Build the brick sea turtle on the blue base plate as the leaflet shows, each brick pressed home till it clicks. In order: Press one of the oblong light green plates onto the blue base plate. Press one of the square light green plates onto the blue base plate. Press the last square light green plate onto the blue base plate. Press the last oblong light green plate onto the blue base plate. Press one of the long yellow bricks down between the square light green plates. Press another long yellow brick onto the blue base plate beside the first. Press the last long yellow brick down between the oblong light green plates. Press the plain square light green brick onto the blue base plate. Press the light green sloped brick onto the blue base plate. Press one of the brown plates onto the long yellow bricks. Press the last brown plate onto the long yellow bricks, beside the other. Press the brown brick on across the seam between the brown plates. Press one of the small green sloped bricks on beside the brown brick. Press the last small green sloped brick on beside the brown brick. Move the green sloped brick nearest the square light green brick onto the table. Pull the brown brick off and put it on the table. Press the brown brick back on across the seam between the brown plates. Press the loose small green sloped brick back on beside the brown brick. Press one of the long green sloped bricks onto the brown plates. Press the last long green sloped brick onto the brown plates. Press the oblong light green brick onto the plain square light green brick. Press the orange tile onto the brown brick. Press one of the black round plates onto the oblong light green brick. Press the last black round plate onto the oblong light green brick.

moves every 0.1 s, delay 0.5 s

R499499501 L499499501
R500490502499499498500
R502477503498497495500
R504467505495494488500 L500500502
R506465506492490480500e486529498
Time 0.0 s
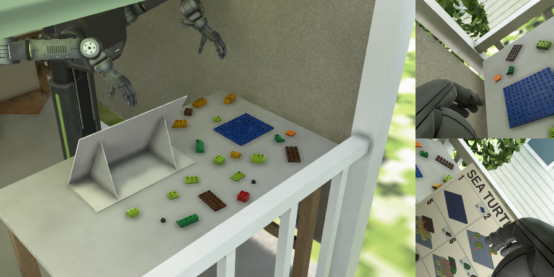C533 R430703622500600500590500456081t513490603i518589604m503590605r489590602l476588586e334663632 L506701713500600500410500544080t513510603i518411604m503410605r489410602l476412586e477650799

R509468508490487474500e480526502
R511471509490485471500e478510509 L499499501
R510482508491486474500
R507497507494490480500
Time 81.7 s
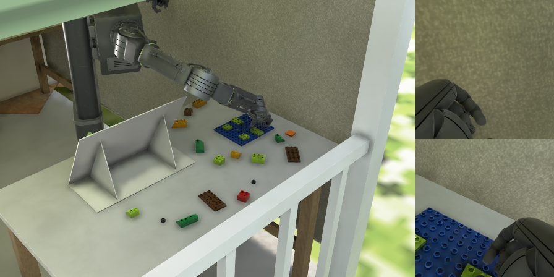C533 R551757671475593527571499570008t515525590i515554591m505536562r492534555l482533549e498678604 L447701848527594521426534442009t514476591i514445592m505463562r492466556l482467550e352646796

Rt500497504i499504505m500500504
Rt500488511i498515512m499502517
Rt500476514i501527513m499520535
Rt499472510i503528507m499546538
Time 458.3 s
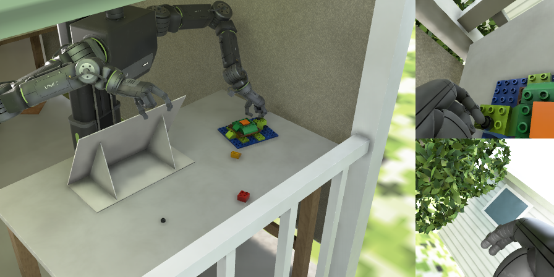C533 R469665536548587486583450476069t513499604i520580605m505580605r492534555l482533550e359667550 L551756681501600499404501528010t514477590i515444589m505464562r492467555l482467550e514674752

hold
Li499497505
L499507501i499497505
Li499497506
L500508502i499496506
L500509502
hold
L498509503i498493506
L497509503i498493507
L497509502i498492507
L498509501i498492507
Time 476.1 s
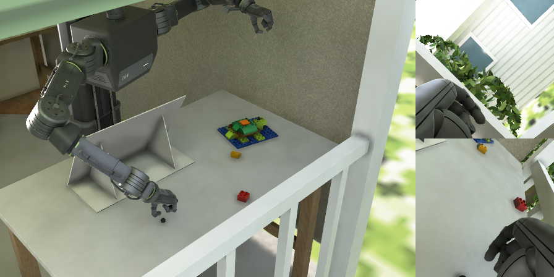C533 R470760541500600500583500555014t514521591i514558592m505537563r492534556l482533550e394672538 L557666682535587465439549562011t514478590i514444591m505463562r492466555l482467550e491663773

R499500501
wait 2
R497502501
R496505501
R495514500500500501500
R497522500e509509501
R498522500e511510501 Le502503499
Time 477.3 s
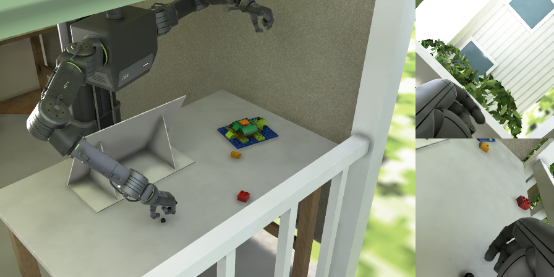C533 R468765541499600500583500555014t514521591i514558592m505537563r492534556l482533550e395674538 L557665682535587464439550562011t514478590i514444591m505463562r492466555l482467550e490663773

hold
Rt500505500i500495500
R499500500
Rt501505500i501495500
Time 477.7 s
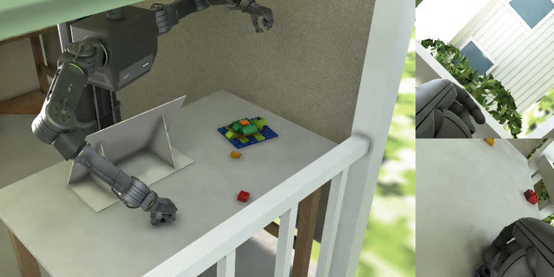C533 R468769541499600500583500555014t514521591i514558592m505537563r492534556l482533550e397676539 L557665682535587464439550562011t514478590i514444591m505463562r492466555l482467550e491664773

Ri501495500
Ri500495500
Rt500501500i500495500
Rt500499499i500499499m500500499r500500499
Rt500502498i501498498m500500497r500500498l500500498
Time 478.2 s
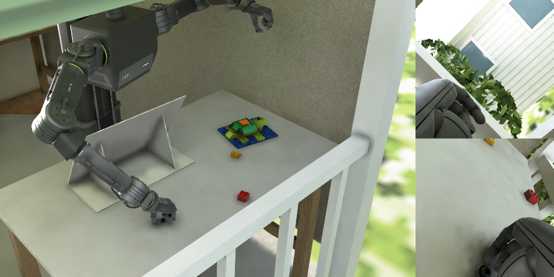C533 R468769541499600500583500555008t514525591i515554592m505537563r492534556l482533550e397676539 L557665682535587464439550562011t514478590i514444591m505463562r492466555l482467550e491664773

Rr500500497
Rt500505498i500496499m500500497l501500498
Rt500503499i500497499m500500497r500500498l501500498
Rr500500498
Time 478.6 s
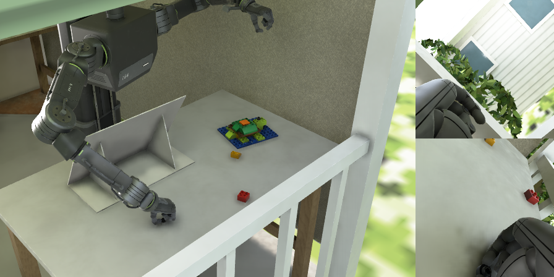C533 R468769541499600500583500555006t515525591i515550592m505537563r492534556l482533550e397676539 L557665682535587464439550562011t514478590i514444591m505463562r492466555l482467550e491664773

Rm500500497r500500498l500500498
Rt501504499i501496499r500500498
R499490501
R499475501m500501499r500501499l500501499
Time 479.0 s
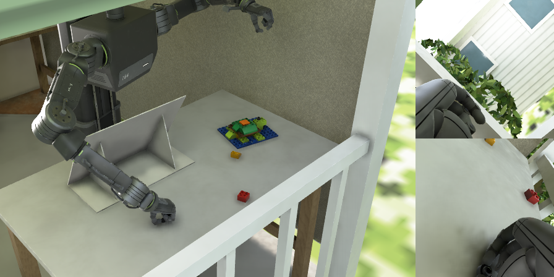C533 R468769541499600500583500555005t515526590i515550591m505537560r492534553l482533548e397676539 L557665682535587464439550562011t514478590i514444591m505463562r492466555l482467550e491664773

R499463501m500501499
R499459501i500496498r500501499l500501499
R499467501m500500499l500501499
R500481501
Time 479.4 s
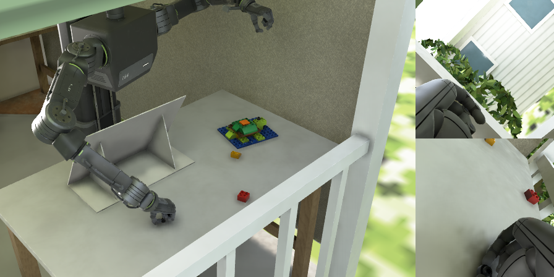C533 R468769541499600500583501555005t515526590i515550592m505537556r492533551l482533546e397676539 L557665682535587464439550562011t514478590i514444591m505463562r492466555l482467550e491664773

Rr499501499
hold
hold
hold
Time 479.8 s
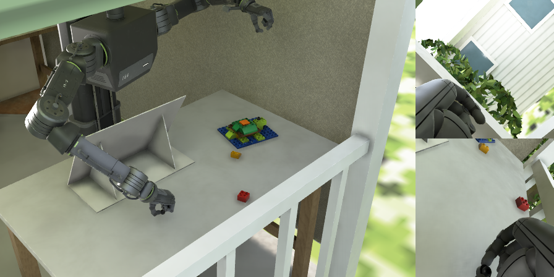C533 R468757541500600500583500555005t515526590i515550592m505538555r492534550l482534545e391670538 L557665682535587464439550562011t514478590i514444591m505463562r492466555l482467550e491664773

B500502505
B498509518
B496518536
B494526551
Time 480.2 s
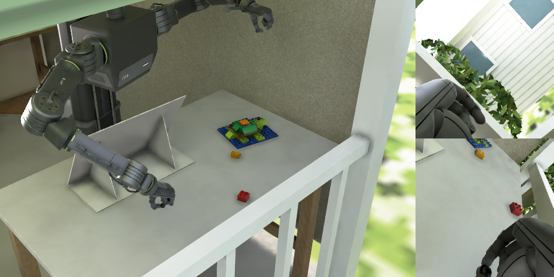C533 R468754541499600500583501555005t515526590i515550592m505537554r491535549l482535544e391669538 L557665682535587464439550562011t514478590i514444591m505463562r492466555l482467550e491664773

B494530559
B493530560
B494526553
R497500497500500500500 B496519539
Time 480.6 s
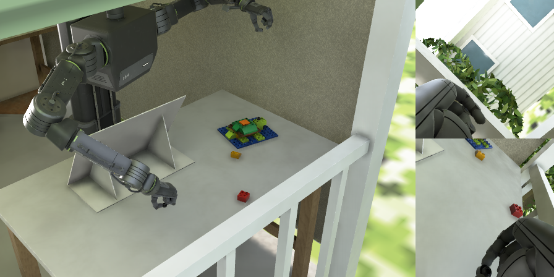C533 R473755544500600501581500558005t515526590i515550592m505537554r491535549l482535544e399669541 L556665688536587466437550560011t514477590i514444591m505463562r492466555l482467550e486664780

B498510520
hold
hold
hold
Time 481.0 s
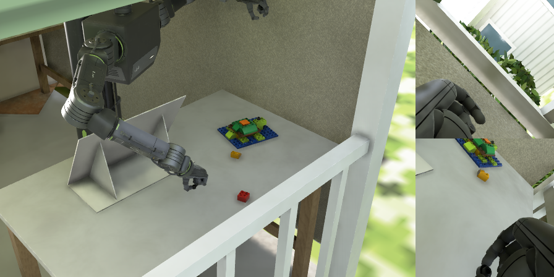C533 R498754571499600500570501571005t515526590i515550592m505537554r491535549l482535544e424669553 L555666727541587472428550548011t514478590i514444591m505463562r492466555l482467550e470664803

hold
Rt499504499i501495497
hold
hold
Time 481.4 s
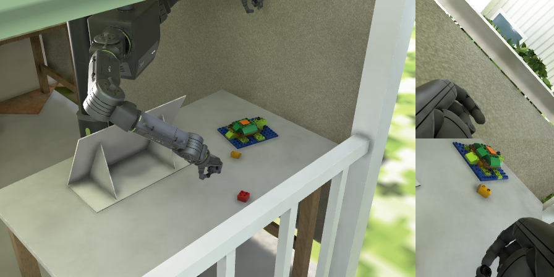C533 R503754578499600500566501575005t515526590i515550592m505537554r491535549l482535544e429669556 L553665737543587474426550544011t514478590i514444591m505463562r492466555l482467550e466664808

hold
R505491511
R512483524
R523482544
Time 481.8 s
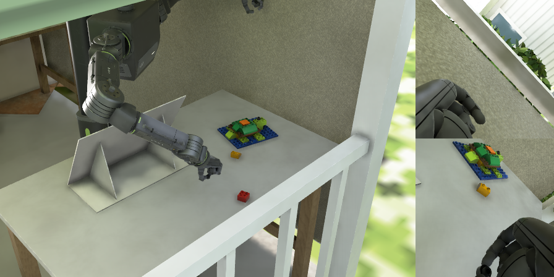C533 R503754578499600500566501575005t515526591i515550592m505537554r491535549l482535544e429669555 L553665737543587474426550544011t514478590i514444591m505463562r492466555l482467550e466664808

R531488558
R536494568
R537497571501500499500
R537498571
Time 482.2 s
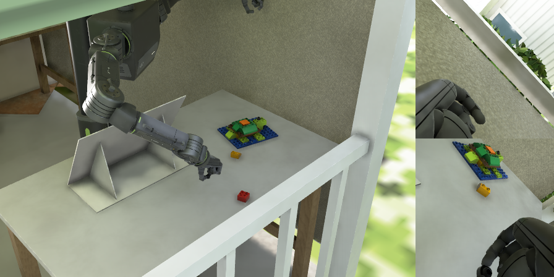C533 R504754579499600500566501575005t514526591i515550591m505537554r491535549l482535544e429669555 L553665736543587474426550544011t514478590i514444591m505463562r492466555l482467550e466664808

R537497572e559498530
R537497572e561496537
R537497572
R537498571
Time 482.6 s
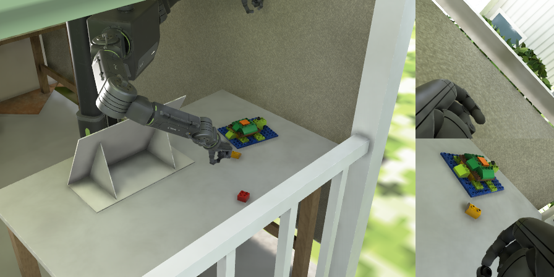C533 R515749600499600499566501575005t514526591i515550591m505537554r491535549l482535544e446666560 L553665737543587474426550544011t514478590i514444591m505463562r492466555l482467550e466664808

R538498571
R538498571e547504557
R538498571e541506560
R537498571e535514562
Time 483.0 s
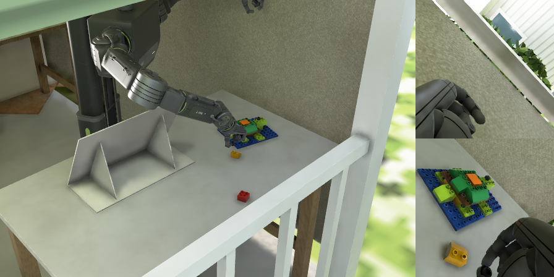C533 R529748625499600500566501575005t514526591i515550591m505537554r491535549l482535544e467664572 L553665737543587474426550544011t514478590i514444591m505463562r492466555l482467550e466664808

R536500568e527526560
R528506554
R519512536
R510510518t502504498i501496498
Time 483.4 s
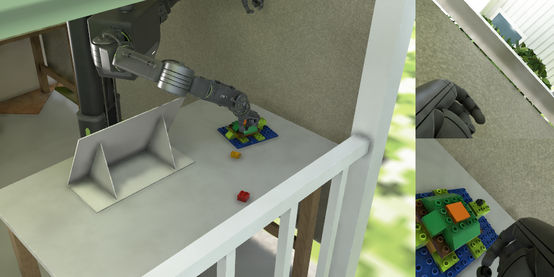C533 R541748647499600500566501575005t514526591i515550591m505537554r491535549l482535544e481665586 L553665737543587474426550544011t514478590i514444591m505463562r492466555l482467550e466664808

R504507508
hold
hold
R499499499500500499500
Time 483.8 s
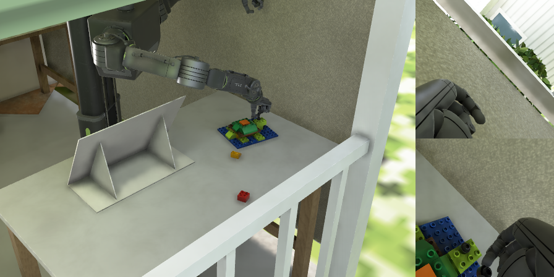C533 R554748671498600500566501575005t514526591i515550591m505537554r491535549l482535544e491672606 L553666737543587474425550544011t514478590i514444591m505463562r492466555l482467550e466664808

R499499499
hold
hold
hold
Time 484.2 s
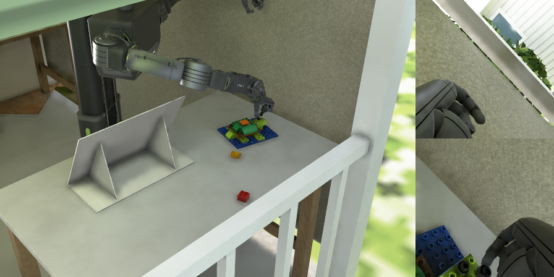C533 R557751676499600500566500575005t515526590i516550591m505537554r491535549l482535544e492676612 L553665737543587474426550544011t514478590i514444591m505463562r492466555l482467550e466664808

hold
R498499499
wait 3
R498506497505499495500
R497513496509499492500
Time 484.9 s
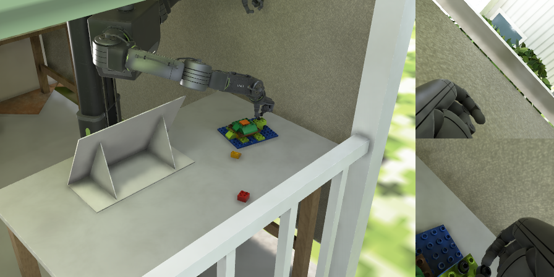C533 R557751676500600500566500575005t515526590i516550591m505537554r491535549l482535544e492676612 L553665737543587474426550544011t514478590i514444591m505463562r492466555l482467550e466664808

R497514496509499492500
R498509497
R499504499
R498503500
R498501501
R497500501
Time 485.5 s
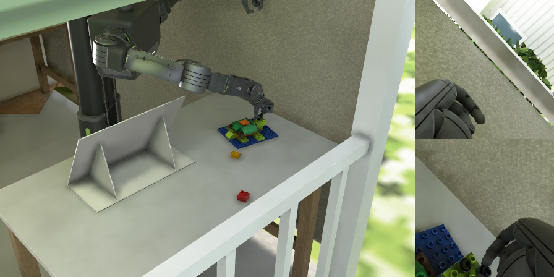C533 R557753676504600505565494575005t515526590i516550591m505537554r491535549l482535544e491678610 L553666737543587474426550544011t514478590i514444591m505463562r492466555l482467550e466664808

R498500501
Rt499504499
R499500500
R500499500
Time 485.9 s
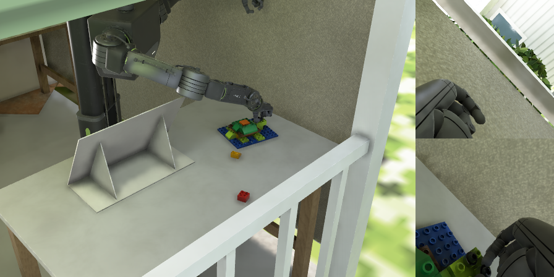C533 R557756675508599509565488575005t515526590i516550591m505537554r491535549l482535544e490681608 L553665737543587474426550544011t514478590i514444591m505463562r492466555l482467550e466664808

R500500500
R500500501499500501500
R500500501495500504500
R500500501491500508500
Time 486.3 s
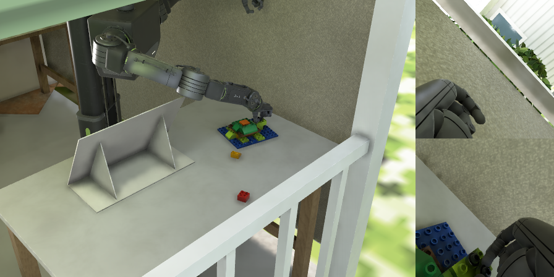C533 R556757676508599509565488575005t515526590i516550591m505537554r491535549l482535544e490682609 L553665737543587474426550544011t514478590i514444591m505463562r492466555l482467550e466664808

R500500501488500510500
R500499501487500511500
R500499501491500508500
R499499500
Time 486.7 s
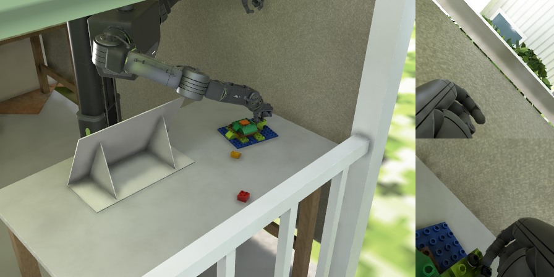C533 R557757676507599509565489575005t514526590i516550591m505537554r491535549l482535544e491682610 L553665737543587474426550544011t514478590i514444591m505463562r492466555l482467550e466664808

R498501499501500498500
R498501498505500495500
R498502498507500493500
R498503498507500494500e497503490
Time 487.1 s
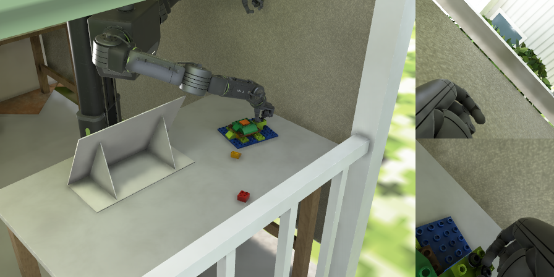C533 R557757676495600495565507576005t514526591i516550591m505537554r491535549l482535544e493681618 L553665737543587474426550544011t514478590i514444591m505463562r492466555l482467550e466664808

hold
R498503499502500498500
hold
hold
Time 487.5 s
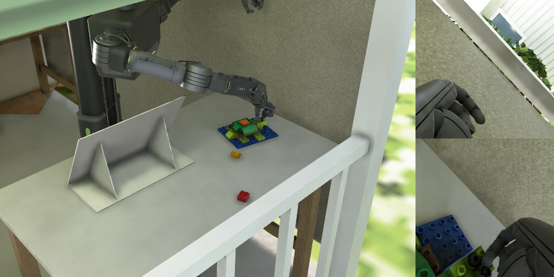C533 R557757676497600496565505576005t514526591i516549591m505537554r491535549l482535544e492681616 L553665737543587474426550544011t514478590i514444591m505463562r492466555l482467550e466664808

Rt502503500
hold
hold
R498500499t500502500i500498499
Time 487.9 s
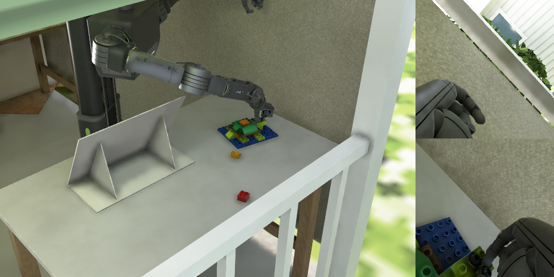C533 R557757676501600501565499576005t514526590i516550591m505537554r491535549l482535544e492681614 L553665737543587474426550544011t514478590i514444591m505463562r492466555l482467550e466664808

R498499499t499500500i500499500
R498498499t500499500i500501500
Rt500498500i500502500
R499497499t500497500i500503500
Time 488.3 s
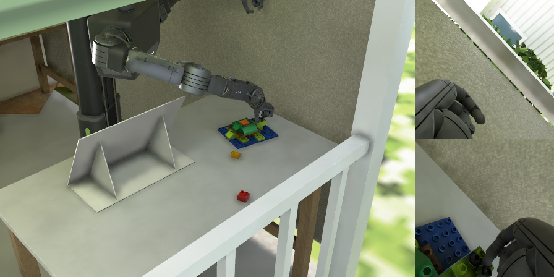C533 R557757676501600501565499576005t514526590i516550591m505537554r491535549l482535544e492681614 L553665737543587474426550544011t514478590i514444591m505463562r492466555l482467550e466664808

R499495499t500497500i500503500
R499490500t500499500i499504500m500500502r500500501l500500501
R497486499m500499504r500500503l500498502
R493487493499501500500m500500505l500499502
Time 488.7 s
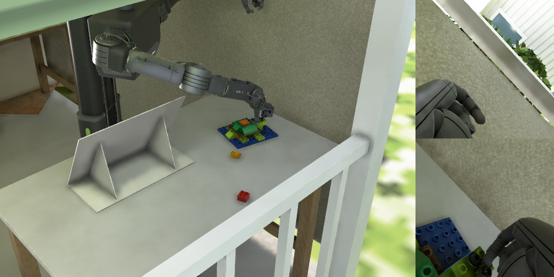C533 R557757676501600501565499576006t514526590i515550592m505537554r491535549l482535544e492680614 L553666737543587474426550544011t514478590i514444591m505463562r492466555l482467550e466664808

R489492486m500500505r500500503
R490498487499501501500t501500501m500500504l500500501
R493502493r500500502l500500501
R497503498
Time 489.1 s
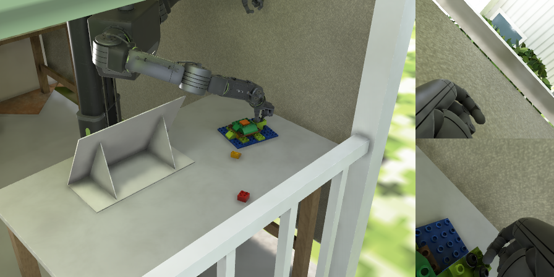C533 R557755676501600501565498576011t514522590i515555592m505537555r491535549l482535545e492678613 L553665737543587474426550544011t514478590i514444591m505463562r492466555l482467550e466664808

R498504500m500500501r500500502l501500501
R499504500l501500501
R499504499l500500501
R499504499r500499501l500500501
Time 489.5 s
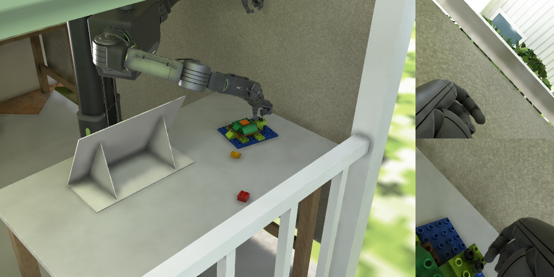C533 R555753672501600500566499575011t514523590i514556592m505537561r491535552l481534547e491675608 L553665737543587474426550544011t514478590i514444591m505463562r492466555l482467550e466664808

R498505499l500500501
R498506499
R498507499
Ri500501502l501500501
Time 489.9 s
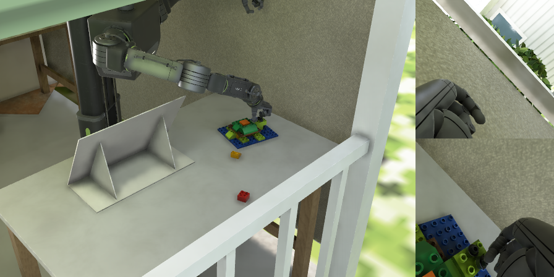C533 R554754672500600500566500575011t515523591i514556592m505537562r491535554l482533548e491676609 L553665737543587474426550544011t514478590i514444591m505463562r492466555l482467550e466664808

hold
R497506498i499502504
hold
Ri499503505l500499500
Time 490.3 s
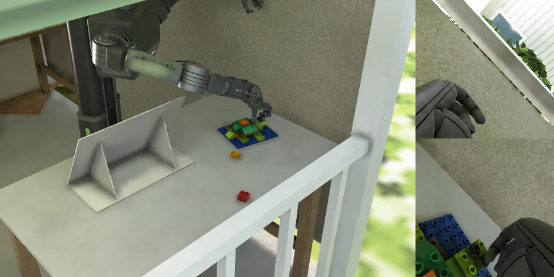C533 R555755673501600500566499575011t515523591i515555590m505537562r491534555l482533549e491677609 L553665737543587474426550544011t514478590i514444591m505463562r492466555l482467550e466664808

hold
Ri499503505
Ri499504505
R498504498
R498502498i499504506
R497502499
Ri499505505
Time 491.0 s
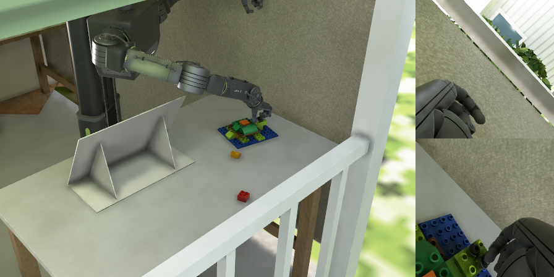C533 R555755673501600501566499575010t515523591i515555590m505537562r491534555l482532550e491678609 L553665737543587474426550544011t514478590i514444591m505463562r492466555l482467550e466664808

R496504499
R496504500i499505503
R495504500
Ri499504502
hold
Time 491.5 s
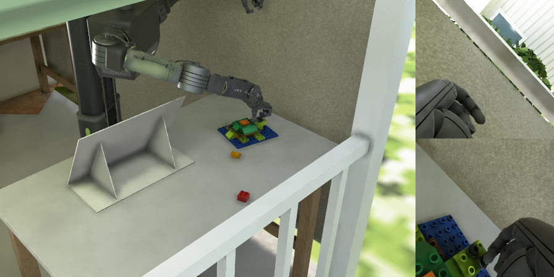C533 R554754673501600501566499575011t515523591i514555593m505537562r491534555l482532550e491677609 L553665737543587474426550544011t514478590i514444591m505463562r492466555l482467550e466664808

R497504500
Ri499503502
Ri499503501
hold
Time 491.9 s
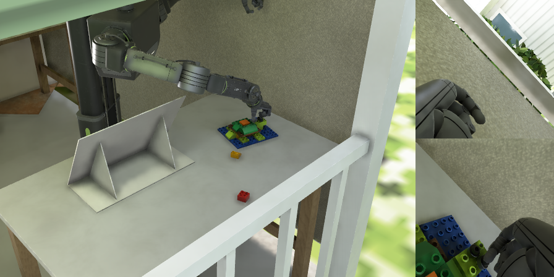C533 R554754673501600500566499575011t515523591i514557593m505537562r491534555l482532550e491677609 L553665737543587474426550544011t514478590i514444591m505463562r492466555l482467550e466664808

hold
Ri500502501
hold
R498500499
R500497499i500501502
R503496498
R505497497i499500501
R504500497
R502502498i500499499
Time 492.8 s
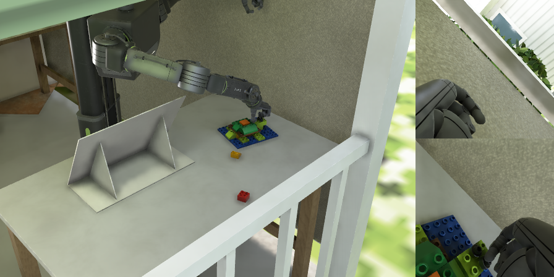C533 R553755673501600500566499575012t515523591i514558592m505537562r491534555l482532550e491676609 L553665737543587474426550544011t514478590i514444591m505463562r492466555l482467550e466664808

R500503499i500498499
R499504499i500498499
R498503499i500499499
R496503499
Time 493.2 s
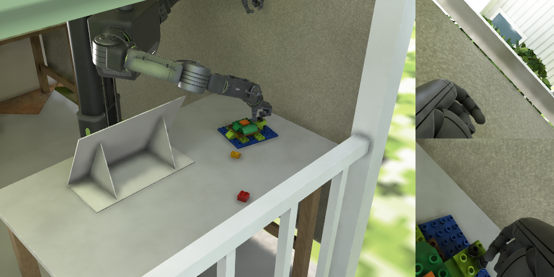C533 R555754672500600500566500575012t515523591i514558593m505537562r491534555l482532550e491677609 L553665737543587474426550544011t514478590i514444591m505463562r492466555l482467550e466664808

R495502500i500499500
R495502500
R495501500e501498501
R495501500e501497501
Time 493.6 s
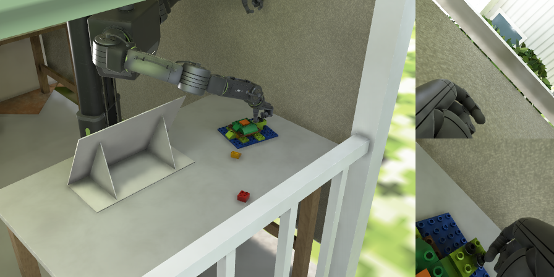C533 R556755672501600500566500575011t515523591i514557592m505537562r491534555l482532550e491678609 L553665737543587474426550544011t514478590i514444591m505463562r492466555l482467550e466664808

Re501497502
Ri500500502
hold
hold
